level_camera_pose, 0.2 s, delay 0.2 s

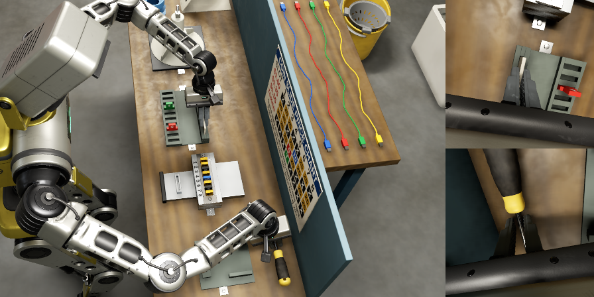R 255 1329 515, 34 94 1, -93 34 -17, 14. L 41 1289 898, 6 94 -33, -99 0 -17, 4. Base. Camera 2166, 7 85 53, 100 -8 0
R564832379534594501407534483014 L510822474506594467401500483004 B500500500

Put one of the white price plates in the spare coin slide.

R560823378534594501407533483054 L509813472504594467401499483000
